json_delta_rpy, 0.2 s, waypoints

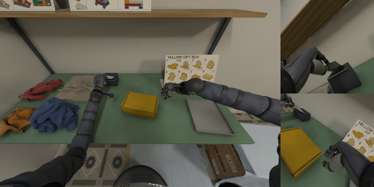R 537 -154 134, 4 22 -97, 98 18 9, 16, tips 15 31 124, 21 62 125, 4 62 126, -13 63 122, -28 65 109. L 739 273 125, 89 0 -45, -45 0 -89, 0, tips 15 -43 123, 17 -51 125, 6 -44 70, -10 -40 62, -21 -39 56. Base. Head 0 46. Camera 130 0 575, 70 0 -72, 0 -100 0

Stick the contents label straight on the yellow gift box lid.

{"right": {"position": {"x": 0.6, "y": 0.0, "z": -0.4}, "thumb": {"thumb_x": -0.1, "thumb_y": -0.4, "thumb_z": -0.1}, "index": {"index_x": 0.0, "index_y": 0.1, "index_z": 0.0}, "middle": {"middle_x": 0.0, "middle_y": -0.5, "middle_z": -0.5}, "ring": {"ring_x": 0.0, "ring_y": -0.1, "ring_z": 0.0}, "little": {"little_x": -0.2, "little_y": -0.5, "little_z": 0.0}}, "left": {"position": {"x": -17.8, "y": -0.1, "z": 19.0}, "rotation": {"roll": 0.0, "pitch": 0.0, "yaw": -0.1}, "thumb": {"thumb_x": 5.2, "thumb_y": -32.8, "thumb_z": -17.6}, "index": {"index_x": 7.0, "index_y": 31.9, "index_z": -18.7}, "middle": {"middle_x": 0.0, "middle_y": 0.0, "middle_z": -3.0}, "ring": {"ring_x": 0.0, "ring_y": 0.0, "ring_z": -3.0}, "little": {"little_x": 0.7, "little_y": 0.0, "little_z": -1.5}}}
